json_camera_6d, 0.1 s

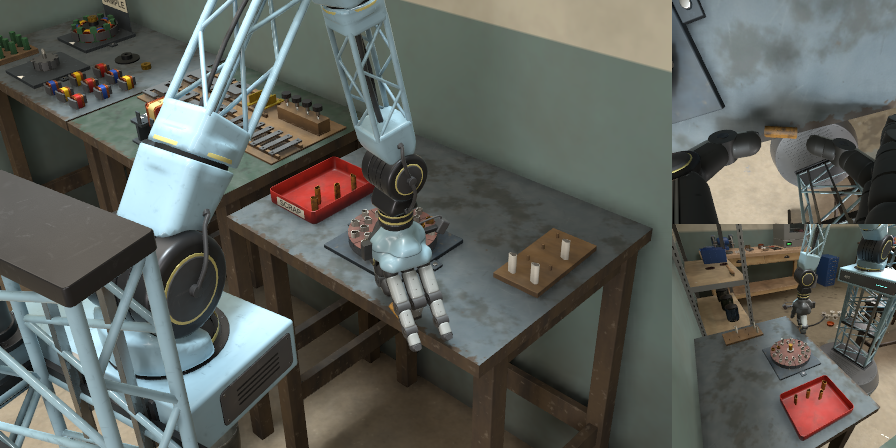R 113 143 1548, 6 84 55, 40 48 -78, 48, tips 0 -37 158, 30 119 162, 0 34 160, -30 122 160. Camera 1814, -7 -84 -54
{"arm": {"position": [0.113, 0.143, 1.548], "rotation": [0.915, -0.268, 0.301, 0.398, 0.480, -0.782], "gripper": 0.048, "thumb": [0.000, -0.037, 0.158], "index": [0.030, 0.119, 0.162], "middle": [0.000, 0.034, 0.160], "ring": [-0.030, 0.122, 0.160]}}

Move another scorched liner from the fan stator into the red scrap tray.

{"arm": {"position": [0.113, 0.152, 1.553], "rotation": [0.918, -0.264, 0.295, 0.391, 0.487, -0.781], "gripper": 0.047, "thumb": [0.000, -0.036, 0.158], "index": [0.030, 0.124, 0.156], "middle": [0.000, 0.034, 0.160], "ring": [-0.030, 0.126, 0.156]}}
